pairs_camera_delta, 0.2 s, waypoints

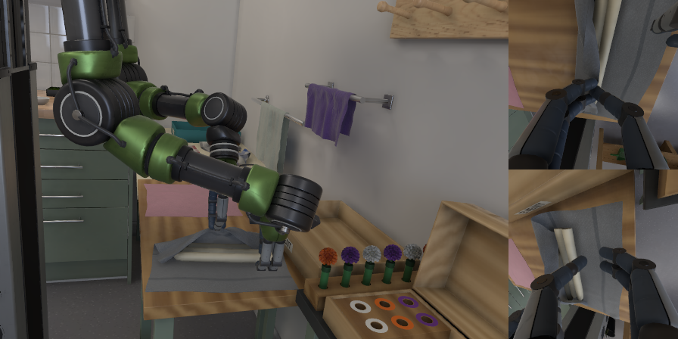R 20 175 819, -15 76 64, 10 65 -75, 17, tips 0 -17 145, 12 17 147, -12 17 147. L -79 116 872, -13 90 41, 18 43 -89, 0, tips 0 4 145, 12 -3 147, -12 -1 146. Camera 455, 10 -95 -28

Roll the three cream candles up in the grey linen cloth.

R: position x=-1 y=-4 z=+17 rotation rx=+3.2 ry=+2.5 rz=+1.3 grip=+1 thumb thumb_x=+0 thumb_y=-1 thumb_z=+0 index index_x=+0 index_y=+0 index_z=+0 middle middle_x=+0 middle_y=+2 middle_z=+0 | L: position x=+1 y=+1 z=-1 thumb thumb_x=+0 thumb_y=-18 thumb_z=-10 index index_x=+0 index_y=+15 index_z=-8 middle middle_x=+0 middle_y=+13 middle_z=-7
